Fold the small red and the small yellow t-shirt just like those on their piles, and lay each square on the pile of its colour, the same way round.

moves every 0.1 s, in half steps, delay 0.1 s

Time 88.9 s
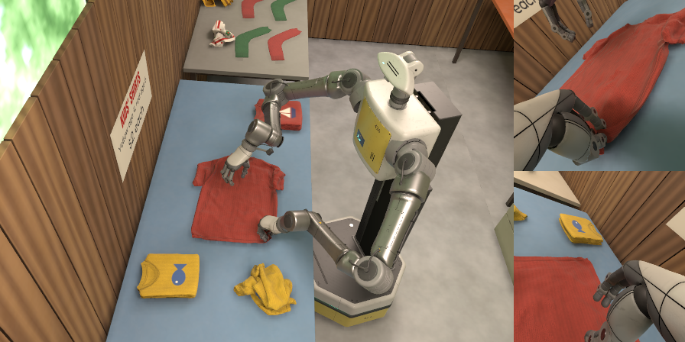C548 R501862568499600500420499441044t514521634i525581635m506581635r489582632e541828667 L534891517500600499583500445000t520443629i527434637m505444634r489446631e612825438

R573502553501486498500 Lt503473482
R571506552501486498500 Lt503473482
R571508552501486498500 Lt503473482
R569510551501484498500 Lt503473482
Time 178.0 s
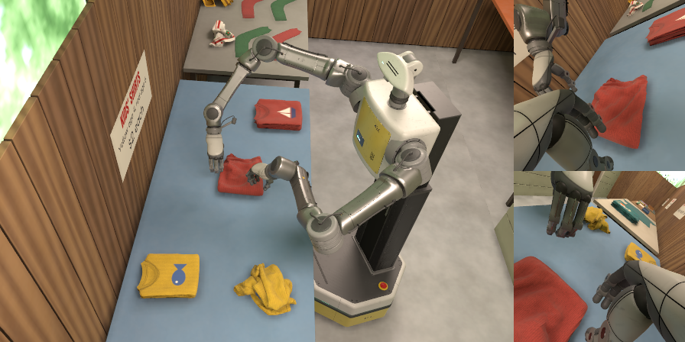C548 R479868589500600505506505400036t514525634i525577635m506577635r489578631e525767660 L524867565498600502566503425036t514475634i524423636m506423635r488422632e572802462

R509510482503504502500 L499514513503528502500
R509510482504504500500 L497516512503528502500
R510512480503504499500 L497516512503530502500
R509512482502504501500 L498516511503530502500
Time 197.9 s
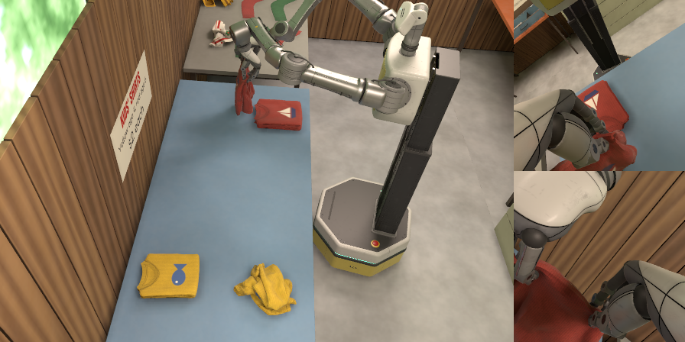C548 R502828725464593499407464498002t517543634i527560637m504562638r489551631e605745772 L502829690464593500407464498000t518452632i525436636m506436636r489443632e551767627

R497534486501510510500t507546472e478552500 L491534485499508509500t505463477
R511538490502506508500t507546472 L508538488501506510500t505463477
R525538495500502507500t507546472 L521538492500502507500t505463477
R534536495500500507500t507546472 L532536494500500507500t505463477
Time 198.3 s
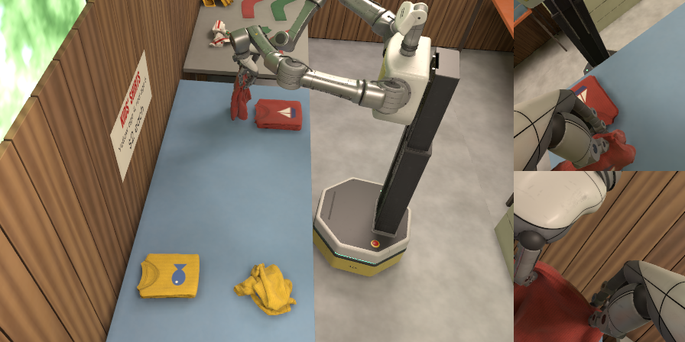C548 R503837723459591501409459502002t517543634i527560637m504562638r489551631e603754773 L502837688459591501409459502000t518452632i525437636m506436636r489443632e550770622

R537534498t507546472 L540532497501500506500t505463477
R542530498500500504500t507546472e505528515 L544528495500500504500t505463477e495506478
R544526497500500504500t507546472 L544524495501500503500t505463477e496504483
R547522497501500503500t507546472 L545520496501500503500t505463477e498504480
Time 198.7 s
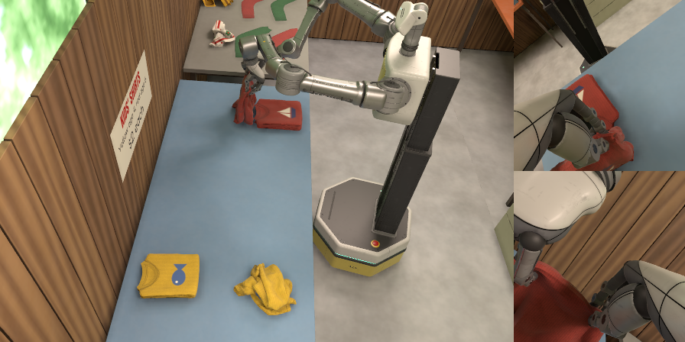C548 R511844723455589501411455502002t517543634i527560637m504562638r489551631e604760777 L510844688455589501411455502000t518452632i525437636m506436636r489443632e549771616

R547518497501500503500t507546472 L550518496501500503500t505463477
R543514499501500503500t507546472 L547514497t505463477
R540512500t507546472 L543510496502500501500t505463477
R533506500t507546472 L535506497t505463477
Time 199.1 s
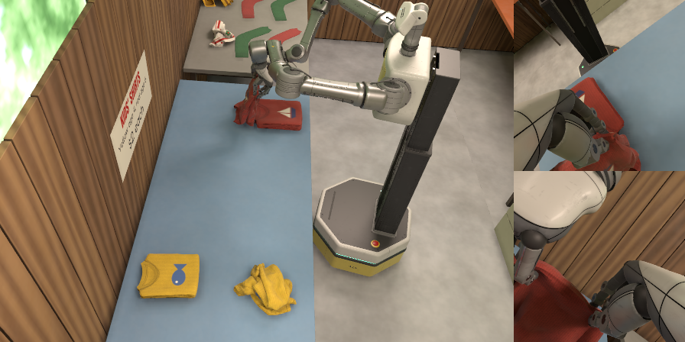C548 R519847723453588501412453502002t517543634i527560637m504562638r489551631e606763780 L518847688453588501412453502000t518452632i525437636m506436636r489443632e548772612

R524502499500500500500t507546472e504502505 L528502497t505463477
R515500498t507546472 L518500497t505463477
R508498498t507546472 Lt505463477
Rt507546472 L504498498t505463477
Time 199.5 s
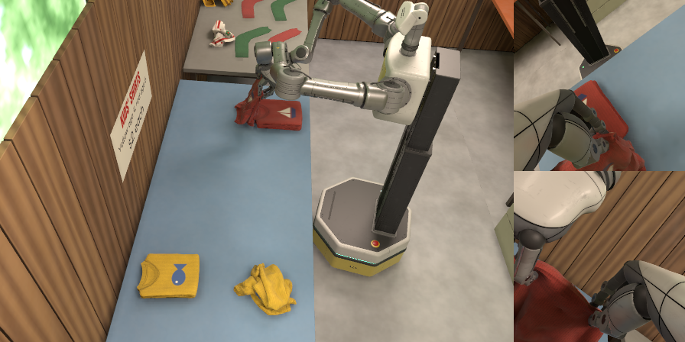C548 R524848723453588501412453502002t517543634i527560637m504562638r489551631e608764782 L523848687453588502412453502000t518452632i525437636m506436636r489443632e548771610

Rt507546472 Lt505463477
Rt507546472 Lt505463477
Rt507546472 Lt505463477
Rt507546472 Lt505463477
Rt507546472 Lt505463477
R503500499t507546472 Lt505463477
R506502499t507546472 L507502497499500502500t505463477
R513506499501500503500t507546472 L514506497t505463477
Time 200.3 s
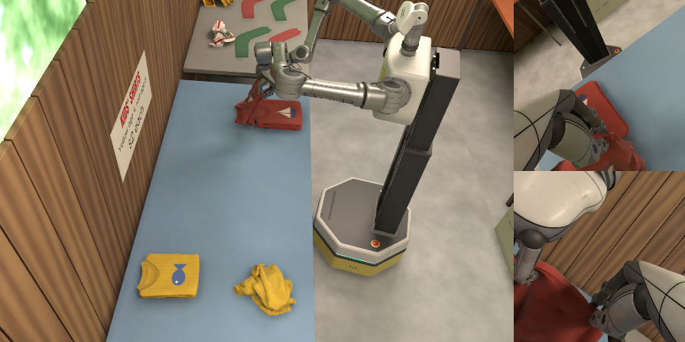C548 R524848723453588501412453502002t517543634i527560637m504562638r489551631e608764782 L523848688453588502412453502000t518452632i525437636m506436636r489443632e548771610

R520510498t507546472 L519512496501500503500t505463477
R524516499501500503500t507546472 L524516496501500503500t505463477
R528522497500500504500t507546472 L530520498501500503500t505463477
R533524497500502504500t507546472e511550516 L534524498500500504500t505463477
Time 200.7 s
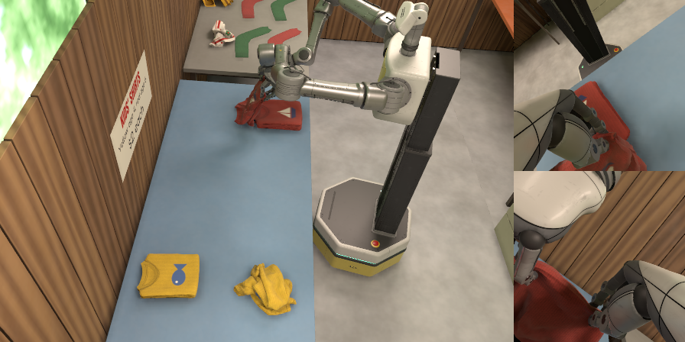C548 R528851723451587501413451502002t517543634i527560637m504562638r489551631e609769784 L527851687452588501413452502000t518452632i525437636m506436636r489443632e548773609

R536526499500502504500t507546472 L538524496500500504500t505463477e500506500
R536526499500500504500t507546472 L538524496501500506500t505463477
R537526498500500504500t507546472 L537524498501500506500t505463477
R537524498501500506500t507546472 L535526497t505463477
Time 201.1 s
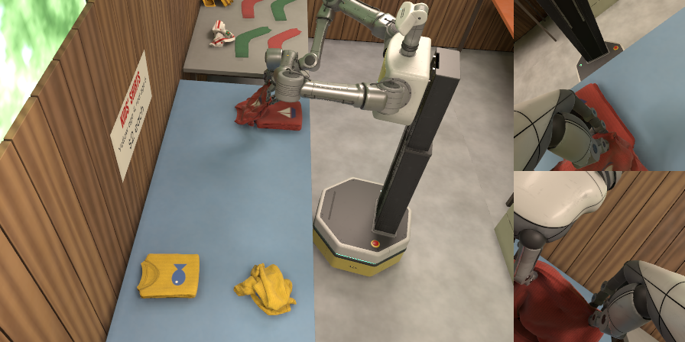C548 R535857722449586501414449503002t517543634i527560637m504562638r489551631e612778787 L534857687448585501415448502000t518452632i525437636m506436636r489443632e548774609

R536526499501500506500t507546472e502530504 L537526495501500503500t505463477
R536526499500500504500t507546472 L538526496501500506500t505463477
R535524497500500504500t507546472 L538524496501500506500t505463477
R537524498501500506500t507546472e515544510 L537522498500500504500t505463477
